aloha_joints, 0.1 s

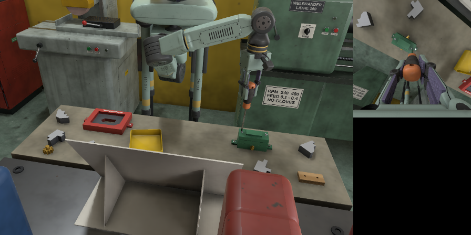R joints 16 122 -70 85 -58 110 60, 607 272 1128, 0 0 -100, 34 -94 0, 31. Torso joints 616. Base. Camera 1521 4 1594, -84 2 -54, 0 100 3
[0.280, 2.125, -1.218, 1.483, -1.012, 1.917, 1.053, 0.26, 0.616, 0.000, 0.000, 0.000]

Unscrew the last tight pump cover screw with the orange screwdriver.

[0.277, 2.124, -1.220, 1.481, -1.014, 1.916, 1.576, 0.18, 0.617, 0.000, 0.000, 0.000]
